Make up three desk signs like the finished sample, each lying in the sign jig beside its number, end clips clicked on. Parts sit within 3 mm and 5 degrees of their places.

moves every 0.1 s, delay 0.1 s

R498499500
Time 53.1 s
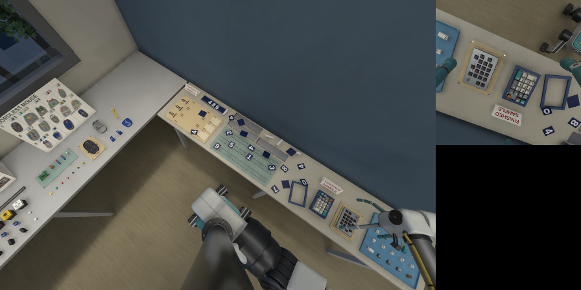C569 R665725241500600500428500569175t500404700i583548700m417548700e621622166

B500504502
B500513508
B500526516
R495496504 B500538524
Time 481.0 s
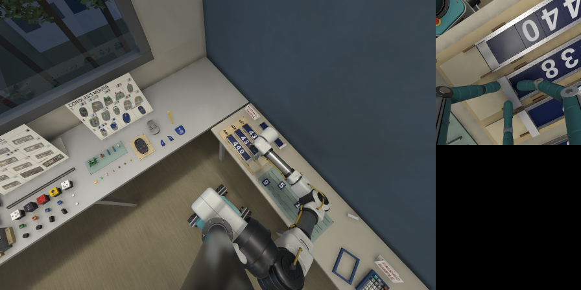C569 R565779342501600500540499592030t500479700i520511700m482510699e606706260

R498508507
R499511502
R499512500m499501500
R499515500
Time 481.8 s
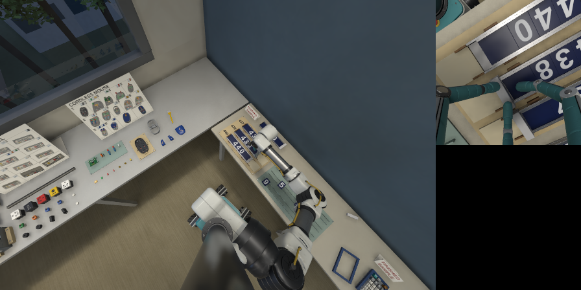C569 R565781346501600499540500592027t500478698i516509699m482509698e604706264

Rt500520494i480488491m524487491
Rt500517496i489494495m515491494
Rt500491505i515512506m486510505
R500505501t500484507i516513506m485512506e504500495
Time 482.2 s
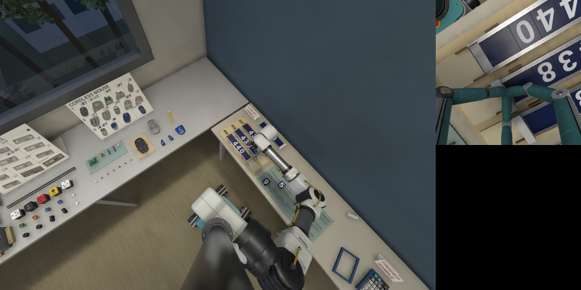C569 R565782346500600499540501592000t500490694i504499693m495500693e603707265

R500497501t500482508m485512506e507496496
R502493495t500483507m487510505
R506494487t500483506m489508505
R508499483502500501500t500487503m494504501
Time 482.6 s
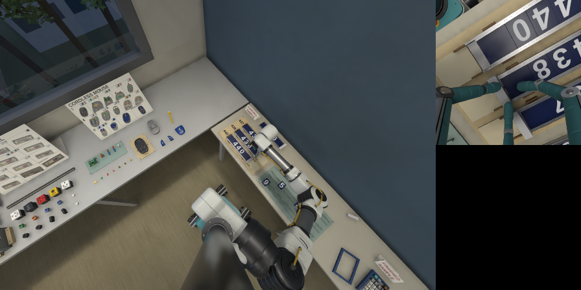C569 R565780345500600499540500592034t500476701i519511699m479513700e604705263

R507505486505500503500m501499499
R503508492507500504500t500503499m504497499
R501509497t500508497
R498507499t500508497
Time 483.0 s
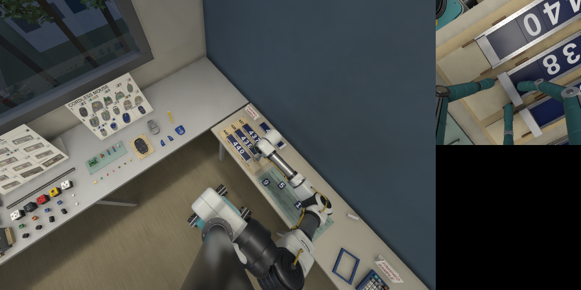C569 R567781341497600504540497591038t500470702i519511699m479512700e608707256

Rt500505498
R498503501t500503500
Rt500502500
R499502501500500500500t500504500i497498500m505497499
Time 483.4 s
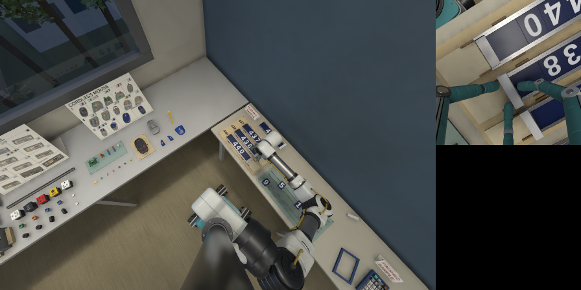C569 R567782342496600506540496591032t500478699i519511699m480512700e608708254

Rt500504500
Rt500504500i497498500m504498500
Rt500503499i496497499m505497499
Rt500508497i489494496m512494496
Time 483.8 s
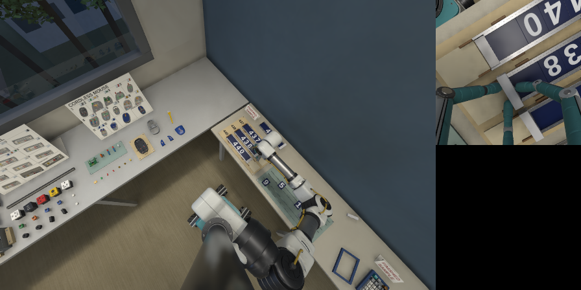C569 R567783342496600506540496591024t500482699i516509699m484509700e608708254

Rt500514496i482490494m518490493
Rt500511497i483490494m515493495
R498499500i483489494m510499498
Rt500505499i488491496m505504500
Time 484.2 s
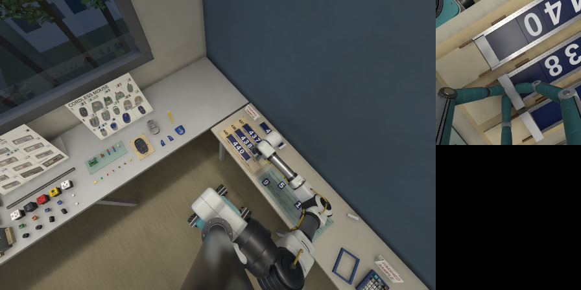C569 R567783342496600506540496591013t500487698i515509699m491501697e608708254

R498497500t500502500i492493498m501507501
R498496501t500501500i495493498m500507501
Rt501500500i495493498
Ri496494498m500506501
Rt500499500i497496498m499505501
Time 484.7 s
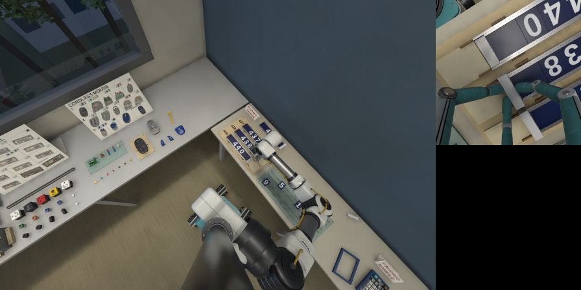C569 R567782342496600506540496591017t500486699i515509699m489504698e608708254

Ri497497499
Rt500499500i498498499m499504500
R499499500
R499500500t500501500i495496498m502503500
R499501500t500502499m504501499
Rt500501500i498499500m501500500
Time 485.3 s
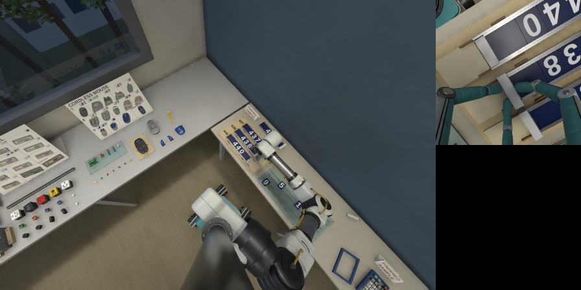C569 R567782342496600506540496591019t500484699i515508699m487506699e608708255

Rt500499500i501501500m499500500
R498500500t500498500i501501500m498501500
Rt500497500i502501500m498502500
Rt500497500i502501500m498502500
Ri501501500
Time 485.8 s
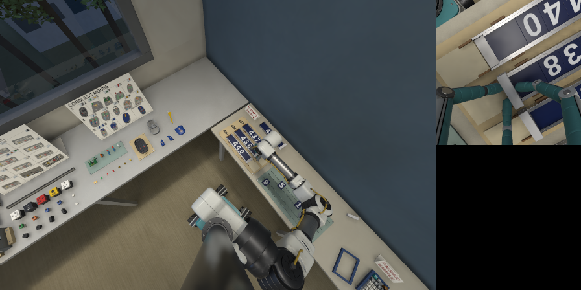C569 R567783342496600506540496591023t500482699i517510699m485506698e608708254

Rm499501500
R499498499
R499492499
R501485498t500497500i502501500m497502500
R512482490500501500500t500495500i504502500m495504500
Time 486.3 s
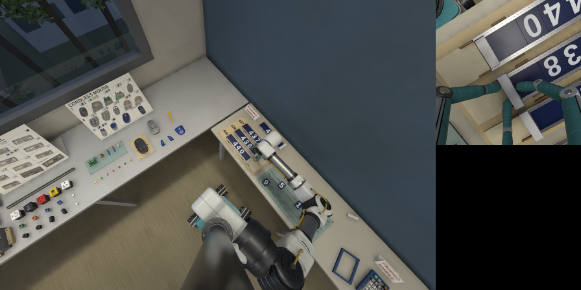C569 R567782341496600506540496591027t500480699i518510699m483508699e608708254

R526482480500503500500t500496501m496504501
R544485467500507500500
R555487458500509499500t500499500e533488449
R562489452499512499500m499501500
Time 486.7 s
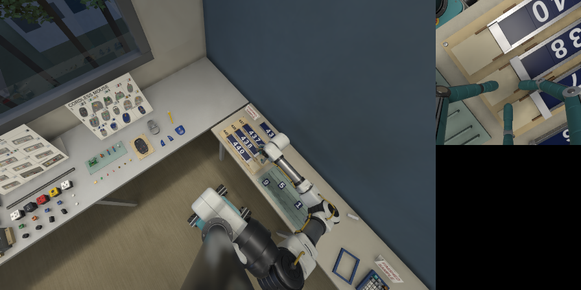C569 R576777335497600506544496590037t500475700i522512699m479512699e614706248

R565490450499513499500
R566492449499515499500
R566494449499516499500
R565495449500517499500e519483439
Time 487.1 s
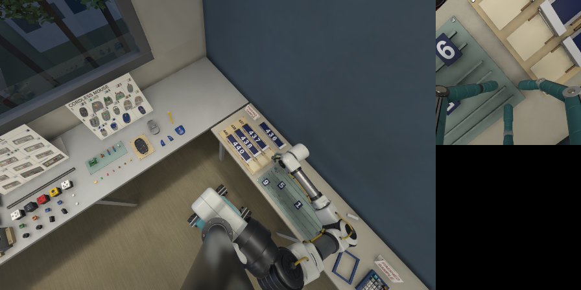C569 R597774319498600506557496582038t500475699i522512699m478513699e623702229

R565496450500517499500e516481440
R566496450500518499500e513479442
R566497449500519499500
R566498449500519498500
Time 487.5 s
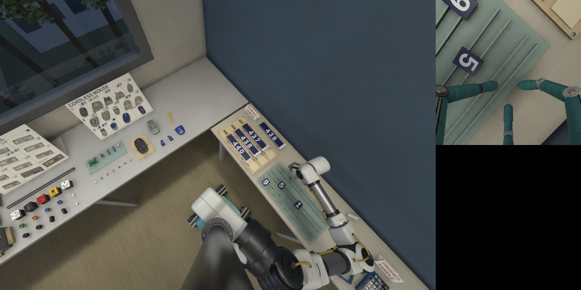C569 R619773303500600506572495570038t500475699i522512699m478513699e629696210

R565499449500519498500
R566500450500519498500
R566501450500519499500
R566502449501519499500e499479461
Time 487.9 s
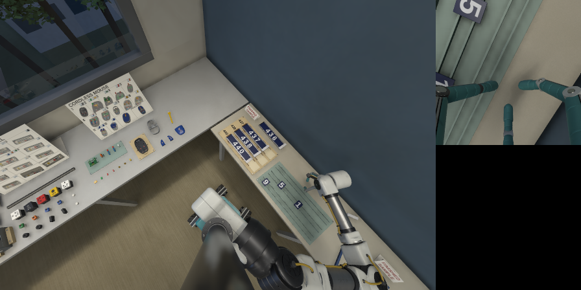C569 R640773287503600506585494553038t500475699i522512699m478513699e630691194

R566502449501518498500
R565504449501518498500
R565504449501517498500
R565506449501516499500
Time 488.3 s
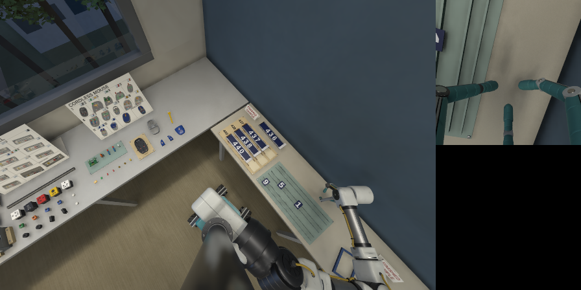C569 R662775271506600506594493534038t500475699i522512699m478513699e629684182

R566506449501515499500
R566508450501513499500
R564510451501512498500
R554512458501509498500e501499502
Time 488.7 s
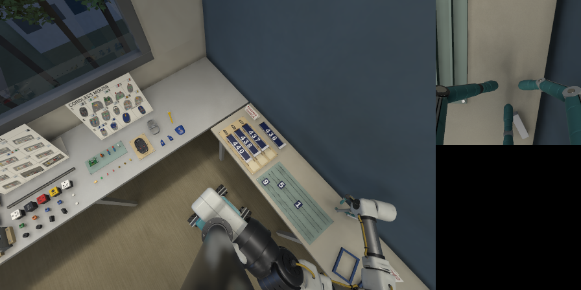C569 R684777255507600507598492518038t500475699i522512699m478513699e628681177

R541511467500506498500
R525507480500504499500
R511503490500502499500
R503500497
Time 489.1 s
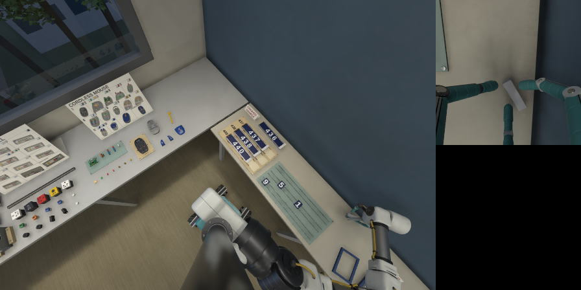C569 R697781245508599507599491511038t500475699i522512699m478513699e628681178

hold
hold
hold
R500504500
R501510500499500500500
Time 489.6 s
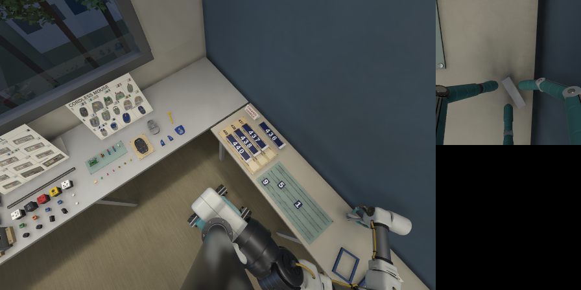C569 R698782245509599507599491511038t500475699i522512699m478513699e628682178

R501512501
R501511501
hold
hold
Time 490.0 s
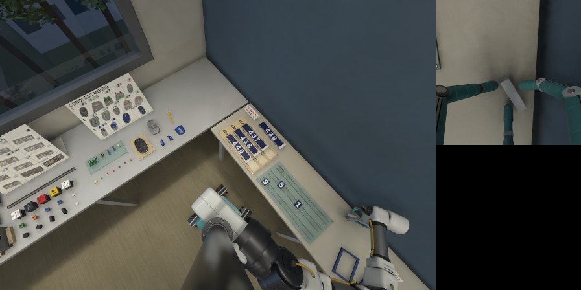C569 R698785245508599506599491511038t500475699i522512699m478513699e628684180

hold
Rt500501501i498499500m502499500
Rt500504501i496498500m504498500
Ri496498500m504498500
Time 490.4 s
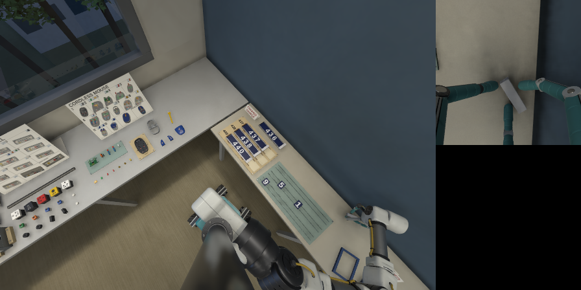C569 R699786245508599506599491511036t500475699i521512699m479512699e628684181

Rt500505500i496498500m504498500
Rt500505500i496498500m504498500
Rt500505498i494497498m506496498
Rt500512496i485491495m515491495
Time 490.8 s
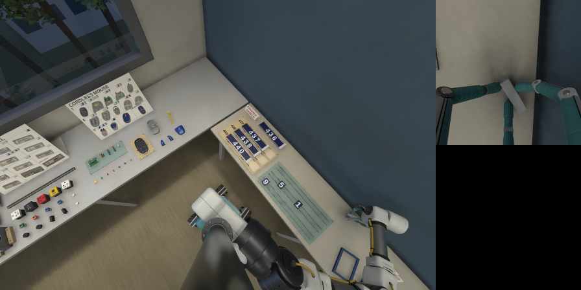C569 R699786245508599506599491511024t500482699i516509699m484509699e628684181

Rt500518493i477486490m523487490
Rt500517494i475485489m521490491
R498496500t500511497i479486491m513501496
R498493500t500505499i485485493m507509500
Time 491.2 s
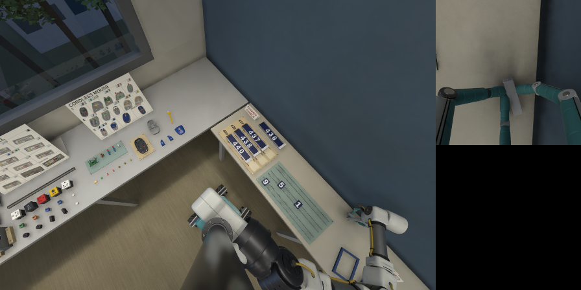C569 R699786245509599506599491511010t500491696i512511699m493497695e628684181

R498486499t500501500i491485495m504513501
R498480499t500498501i494486497m501512502
R498482499t500497501i494490497m498510502
R497488500t500498501i492498498m497502501
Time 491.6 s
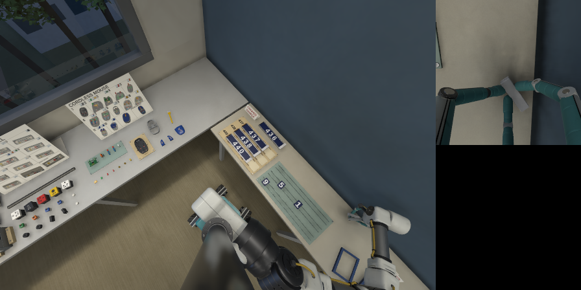C569 R699782245509599506599491511015t500488698i518507700m492505697e628683179

Rt500499500i492500498m498500500
Rt500502499i490497497m503498499
Ri491495497m505499499
R499498500t500505499i488493496m509498498
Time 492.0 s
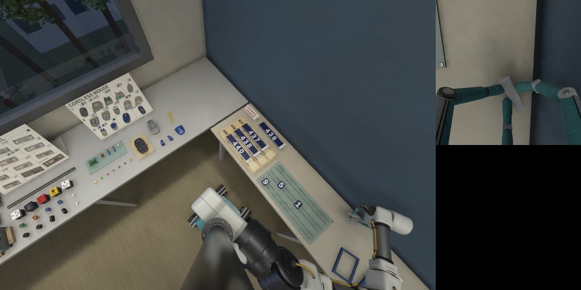C569 R698781245509599506599491511016t500487697i516508699m488505698e628682178

R491496504500499500500t500506499i486492495m510498497
R477491512500497500500t500507498i485491495m510498497
R459487522499494500500t500504499i488493496m507500498
R443485532499491500500t500501500i491494497m504502500
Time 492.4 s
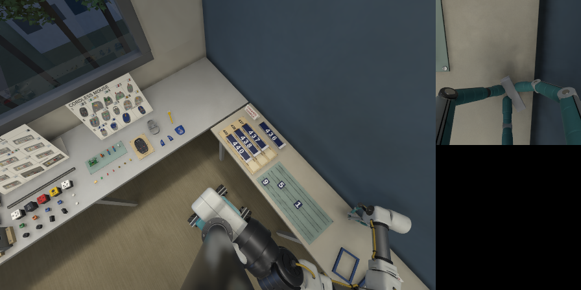C569 R695780247508599506599491512014t500488697i516508699m490504697e628681178

R432486538499489500500t500499501i493495498m501504501
R427488541499487500500t500499500i494496498m500504500e499499497
R425490541498486500500t500499500i495497498m500504500e501502504
R424491542498484500500t500498501i496498499
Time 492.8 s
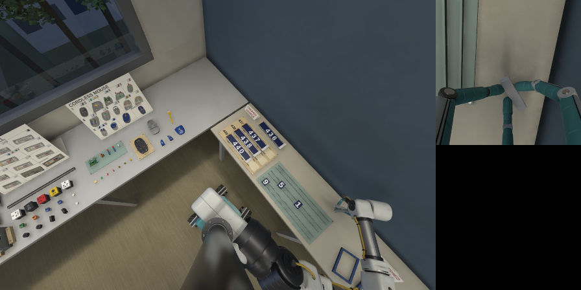C569 R674776259508599506596490525017t500487698i517508700m489505698e627680175

R424492542498483500500t500498501m499503501
R424493542498482500500t500499500i495499499m499501501
R424494542498481501500
R424495542498481501500i496499499m500501500
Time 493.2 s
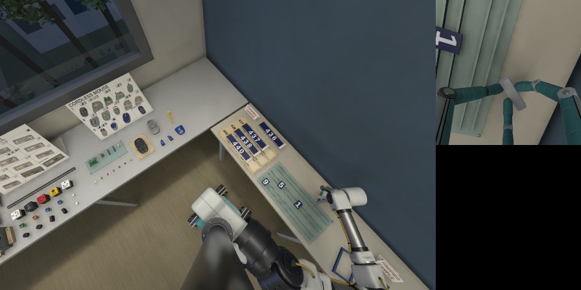C569 R650773272508600505590491543019t500485699i516509700m487506699e628683179

R425496542498480501500i497498499e502520534
R424497542498480500500t500501500i496497499m502501499e501521539
R425498542498480500500t500502500i495496498m504500499e500522544
R424499542498480500500i494496498m504500499e498523548
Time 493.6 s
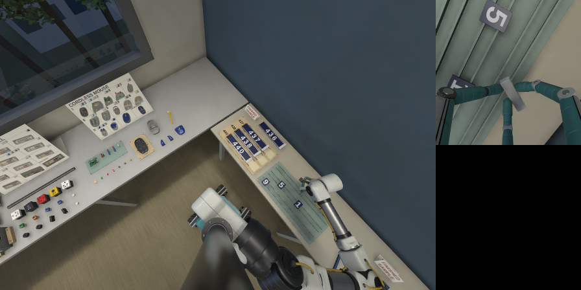C569 R626773285507600504578492561019t500485699i516509700m487506698e629690190

R425500542499480501500
R425501542499480501500t500501500i495497499m501501500
R425502542499481500500t500500499i496498499m501502500
R424503542499482500500t500499500m500502501
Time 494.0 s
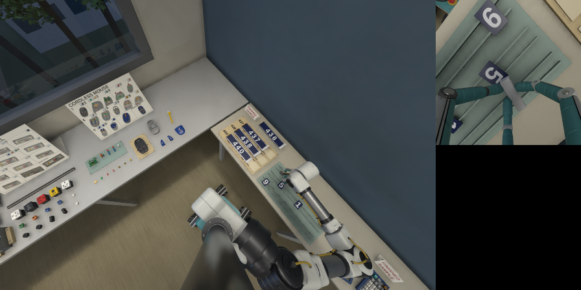C569 R603773299505600504563494577019t500485699i516508700m487506698e627698207

R424504542499483500500i497498499m500502500e480521564
R424505541499484500500t500501500i495497498m502501499e476518565
R425506541499485500500i496497499
R425508541499487500500m502501500
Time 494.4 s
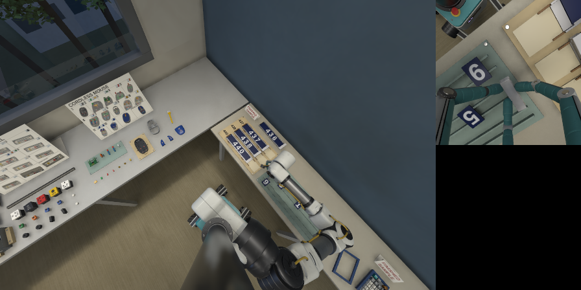C569 R579775312505600503547495588019t500485699i516508700m487506698e621706228

R432510538500489500500
R443511531500492500500i495497498
R460509521500494500500i495498498m501500500
R477505511i496499499m500501500
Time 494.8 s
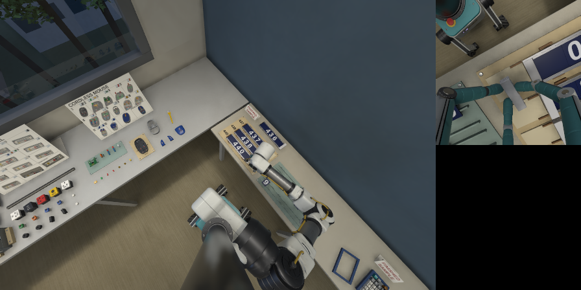C569 R559778323504600503536496593019t500485699i516508700m487507699e610711246

Rt500499500
Ri497498499m500502500
hold
Rt500502499i495496498m503500499
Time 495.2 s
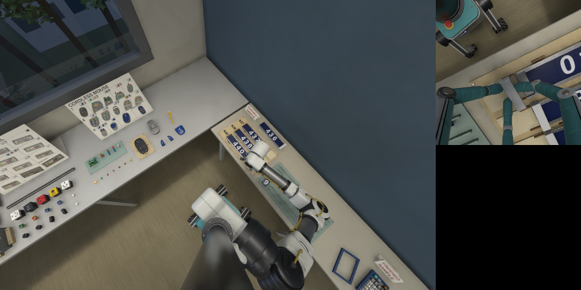C569 R555779325504600503534496594020t500484699i516509700m486507699e607712250

Rt500506498i492495497m507497498
Rt500507498i490494496m509496497
R499500500t500507498i487492496m510496497
Rt500505499i489492496m507499498
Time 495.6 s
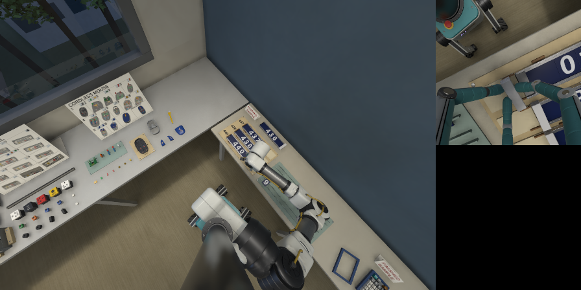C569 R555779325504600503534496594015t500487698i515509699m489504697e607713250

Rt500502500i491494497m503503500
Rt500500501i493495498m501505501
Rt500499500i494496498m500506501
Rt500499500i495496498m500505500
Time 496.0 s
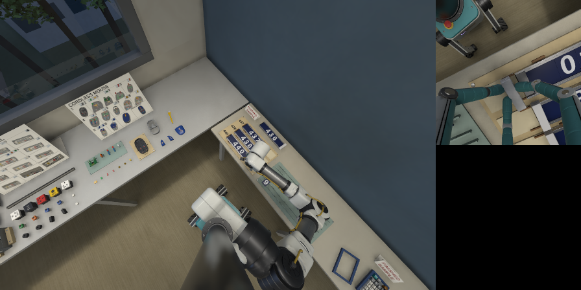C569 R555779325504600503534496594016t500487699i516508700m489505698e607713250

Rt500498500i496497498m499504500
R498499501500501500500t500498501i496498499m499503501
R493500504502504498500i495499499m499501500
R488501507504507496500t500504499i491497498m505497499
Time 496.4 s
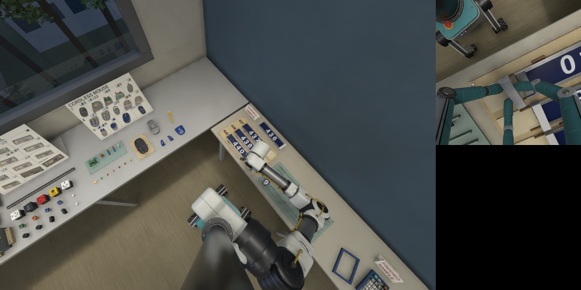C569 R555779325504600503535496594020t500484699i517508700m487508699e607713250

R485503509504506495500t500504499i493497498m505498499
R487503508503504496500t500502499i496497498m503500499e491502510
R492503506502501497500t500500499i496497499m502502500
R496503504t500499500i498497499m502504500
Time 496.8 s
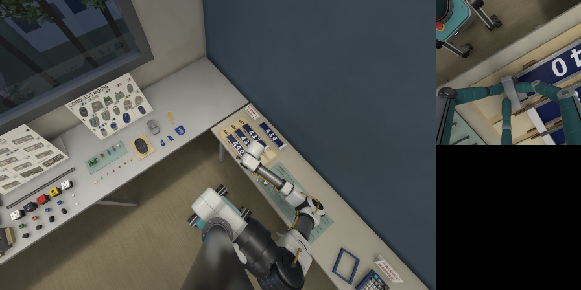C569 R552780328509599506540491591018t500486698i515509699m486504698e604714253

R499503503i497498499m501504500
R500502503t500501500i494496498m505502499
R501501503t500503500i493496498
R502501503t500503499m507502499
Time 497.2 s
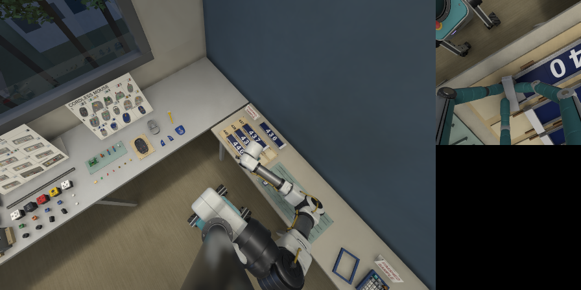C569 R552781329510599507540489591018t500486698i514508699m485502697e603714254

R501502503498500502500m506503500
R501503502497500505500t500501500i494497498m504504501
R499503502497500505500t500499501i495498499m502506502
R499503502497500505500t500498501i496498499
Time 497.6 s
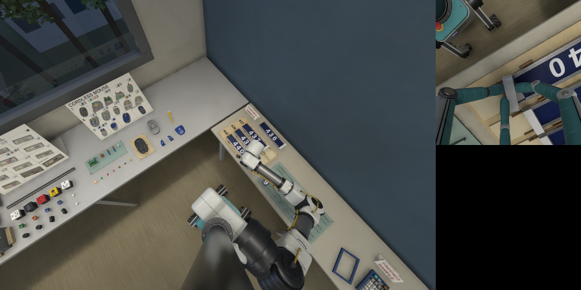C569 R552781329507600505540492591017t500487698i514509700m486501698e603714254

R498503502i497498499m502507500
R497502502i499498499m502505500
Rt500501500i500499500m501502500
Rt500501500i501500501m500500501
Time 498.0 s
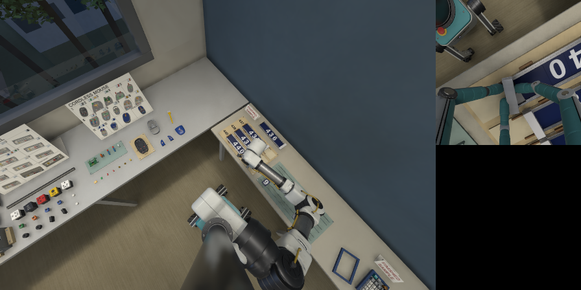C569 R552782330504600503541495591019t500485699i514509699m485501698e603714254

Rt500499500i502501501m500501501
Rt500497500i502501500m499502500
Rt500497500i503501500m499503500
R499500500t500495500i504502499m497504500
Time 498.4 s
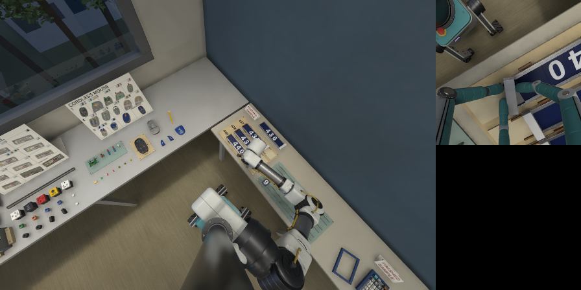C569 R551782330504600503541496591021t500485699i516510700m483501698e603714254

Rt500494500
Ri502501500m498502500
Rt500494501i500500501
R499499500
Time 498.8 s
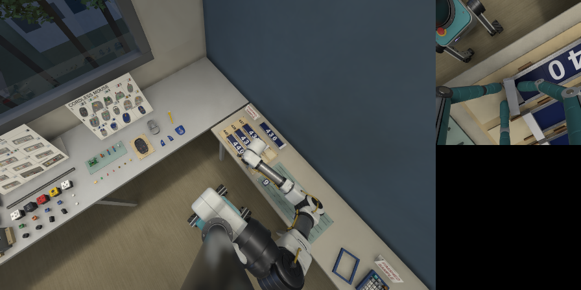C569 R551782330504600503540496591029t500481698i519512699m481504698e603714254

R499496500499500501500t500497501
R499492501498500502500
R499488504498500503500t500500501
R499487507498500503500t500502500
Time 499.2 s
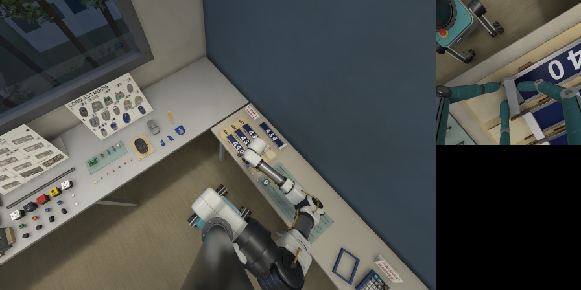C569 R551781330502600502541497591030t500477699i519512700m480504698e603714254

R498491512t500503499
R498497514
R497503512t500501500
R498508508m501502501
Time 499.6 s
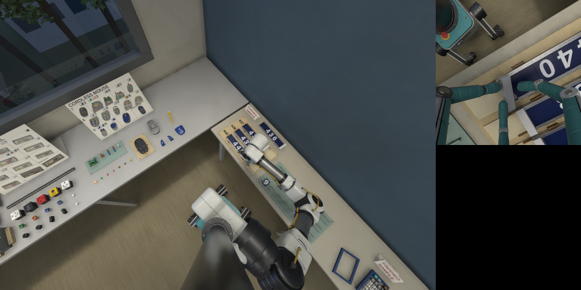C569 R551779333500600500541500591029t500480699i519512700m478499697e602712258

R498512504m503505501
R498515502m503507502
R497516503t500503500
R497514504
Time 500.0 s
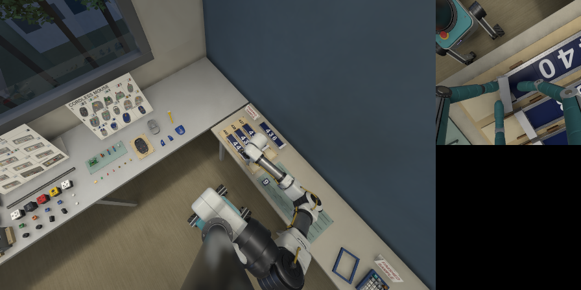C569 R551781334501600499541500591033t500477699i519512700m477496697e601713259

Rt500505499m506513502
Rm506516503
Rt500505500i499500500m507517503
Rt500505500m508518503
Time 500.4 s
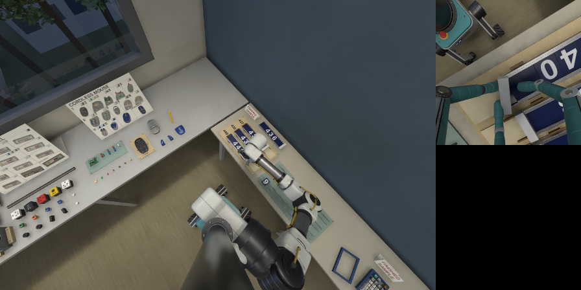C569 R551783335500600500541500591032t500479699i519512700m477495697e600713260

Rm508519502
Rt500505499i500499500m507517502
R497502505t500503500i501499500m507523502
R497493505t500502500i502499500m507526502
R500488502t500501500m507528502
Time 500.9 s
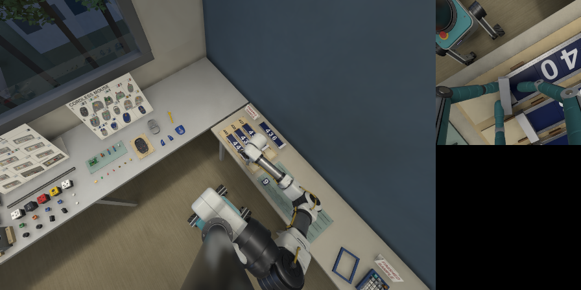C569 R551783335501600499541500591031t500479699i518512699m477496698e600713260

R505488496501499500500m507528502
R508494493503499502500t500499500m508529502
R507503492505499504500t500498500m506522499
R503508493506499505500t500497500m502502499
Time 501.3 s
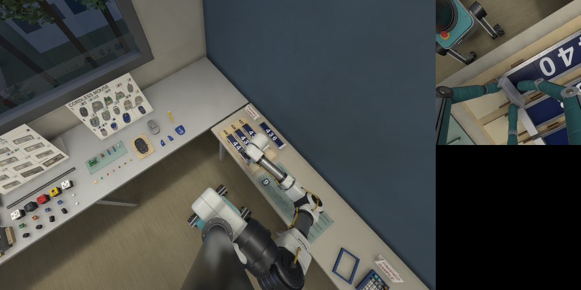C569 R552779333500600500541500591035t500480699i520511700m483524700e602712257

R501509496m498489500
R500508498m495483500
Rm496487500e503499497
Rm499494500
